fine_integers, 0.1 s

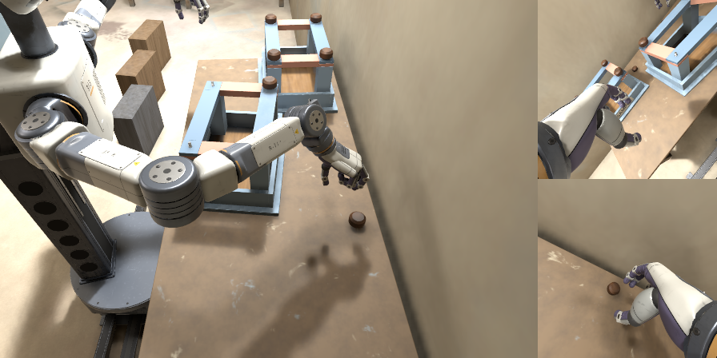R 701 -339 147, -1 0 -100, 93 -36 -1, 56, tips 15 11 124, 24 82 125, 7 82 125, -10 40 66, -21 39 60. L 420 360 312, 0 0 -100, -83 56 0, 63, tips 15 -8 124, 24 -86 126, 6 -86 126, -10 -40 66, -21 -39 60. Camera 380 -898 821, 16 67 -73, 97 -24 -1
70109,-33926,14653,-25848,-17811,157,5640,1478,1092,12438,2425,8229,12507,662,8235,12503,-964,4025,6589,-2090,3874,5978,41967,36004,31206,-14767,27687,-49,6298,1486,-759,12407,2408,-8559,12562,643,-8554,12566,-980,-4039,6590,-2101,-3938,5957

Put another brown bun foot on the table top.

72996,-35632,10507,-25200,-18787,28,5667,1485,1099,12440,2428,8272,12509,665,8229,12506,-973,3975,6509,-2062,3871,5980,41971,36014,31194,-14770,27691,-51,6311,1471,-770,12408,2405,-8542,12562,642,-8542,12566,-983,-4044,6573,-2158,-3938,5964
